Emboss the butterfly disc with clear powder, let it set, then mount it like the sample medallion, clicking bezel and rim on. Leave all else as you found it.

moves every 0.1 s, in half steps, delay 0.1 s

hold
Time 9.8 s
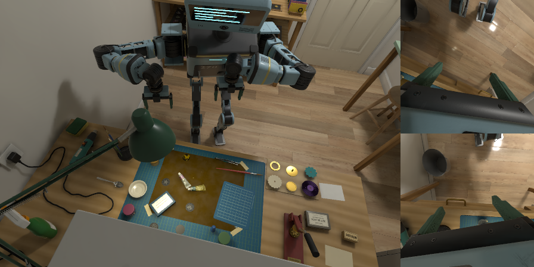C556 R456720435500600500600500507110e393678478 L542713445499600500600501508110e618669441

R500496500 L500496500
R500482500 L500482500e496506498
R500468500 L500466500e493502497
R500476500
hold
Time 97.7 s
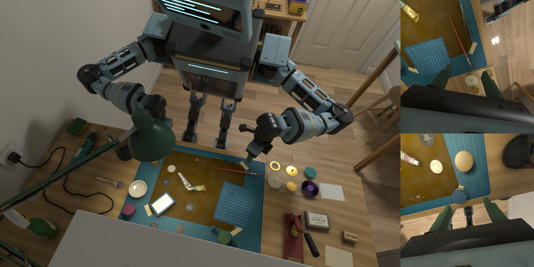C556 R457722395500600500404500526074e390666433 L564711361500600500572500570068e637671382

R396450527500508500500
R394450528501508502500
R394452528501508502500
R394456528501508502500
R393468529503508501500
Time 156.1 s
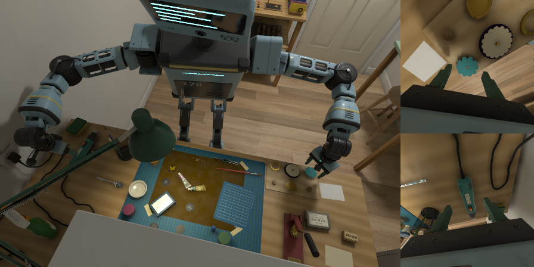C556 R361723370507597525404500527074e368662433 L642744361500600500451500587070e655663432

L500520500
L500512500
hold
hold
L500500500500500500497
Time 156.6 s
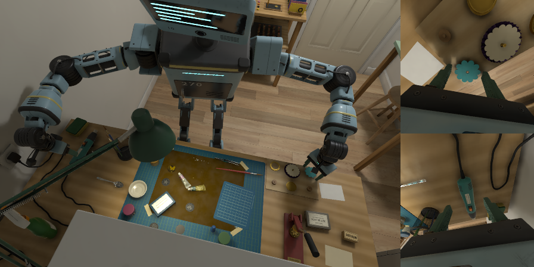C556 R361723370507597525404500527074e368662433 L641748360500600500451500587070e655665431

hold
L500500500500500500497
hold
L500500500500500500497
hold
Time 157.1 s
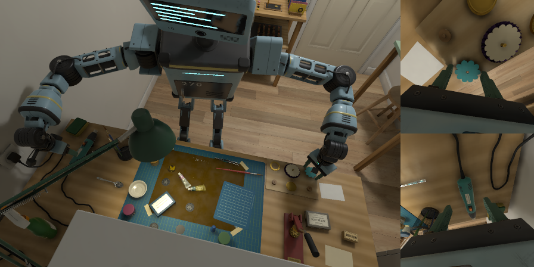C556 R361723371507597525404500527074e368662433 L641748360500600500451500587061e655665431

L500500500500500500497
hold
L500500500500500500497
hold
L500500500500500500497
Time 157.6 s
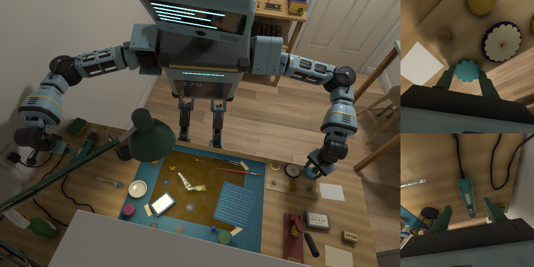C556 R361723371507597525404500527074e368662433 L641748360500600500451500587055e655665431

hold
L500500500500500500497
hold
hold
hold
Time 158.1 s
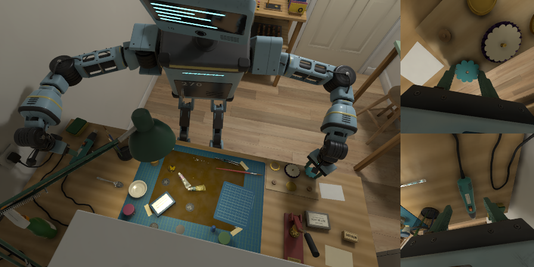C556 R361723371507597525404500527074e368662433 L641748360500600500451500587052e655665431

L500496500
L500490500
L498478501
L493470504
L480470510
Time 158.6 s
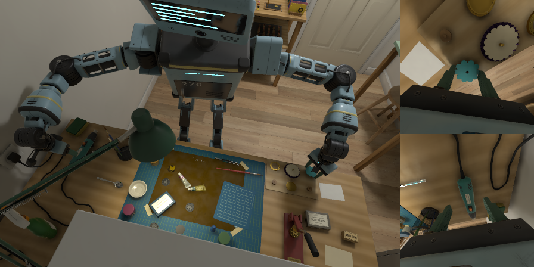C556 R361723370507597525404500527074e368662433 L641744361500600500451500587052e655663432

L468476516
L455486522
L450494526
L457500521
L473500513
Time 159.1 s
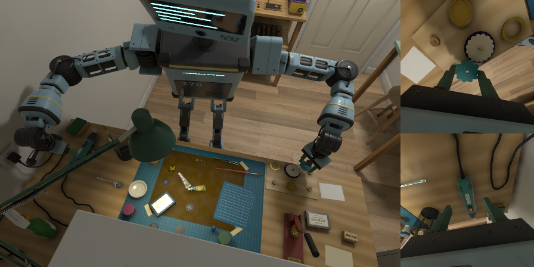C556 R361723371507597525404500527074e368662433 L630740366500600500451500587052e656660435

L488500508
L497500502
hold
hold
hold
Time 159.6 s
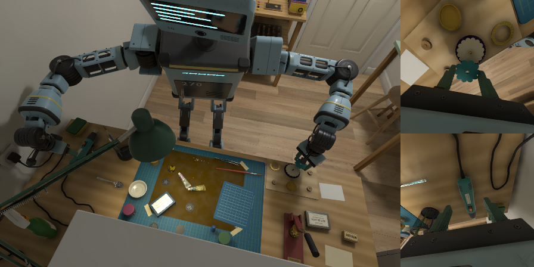C556 R361723371507597525404500527074e368662433 L628740367500600500451500587052e656660435

hold
hold
L495502496
L487502492
L477504486
